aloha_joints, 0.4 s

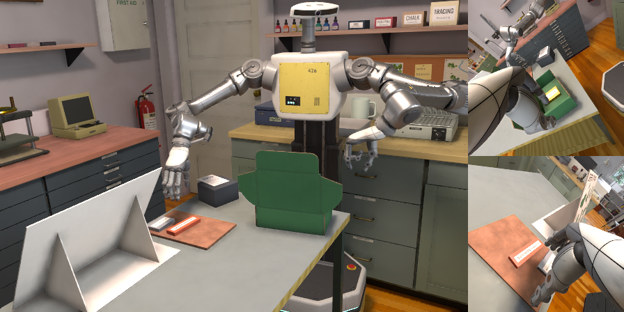R joints 44 52 -48 102 41 -66 47, 712 -265 117, -1 0 -100, 99 14 -1, 98, tips 9 -6 134, 25 109 136, 7 108 135, -12 109 132. L joints 43 71 -34 108 116 -73 -53, 560 295 206, 0 -9 -100, 3 100 -9, 15, tips 15 -29 134, 16 -73 136, 7 -47 80, -11 -43 71. Torso joints 767. Base. Camera 1818 476 637, -86 -42 -30, -42 91 -5
[0.756, 1.248, -0.592, 1.882, 2.025, -1.282, -0.928, 0.15, 0.015, -0.029, 0.134, 0.016, -0.073, 0.136, 0.007, -0.047, 0.080, -0.011, -0.043, 0.071, 0.770, 0.914, -0.842, 1.788, 0.720, -1.159, 0.827, 0.95, 0.009, -0.006, 0.134, 0.025, 0.109, 0.136, 0.007, 0.108, 0.135, -0.012, 0.109, 0.132, 0.767, 0.000, 0.000, 0.000]

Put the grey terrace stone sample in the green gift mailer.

[0.755, 1.248, -0.592, 1.883, 2.026, -1.281, -0.928, 0.15, 0.015, -0.029, 0.134, 0.016, -0.073, 0.135, 0.007, -0.047, 0.081, -0.011, -0.043, 0.071, 0.829, 0.798, -0.845, 1.497, 0.639, -1.141, 0.900, 0.95, 0.009, -0.006, 0.134, 0.025, 0.109, 0.136, 0.007, 0.108, 0.135, -0.012, 0.109, 0.132, 0.767, 0.000, 0.000, 0.000]
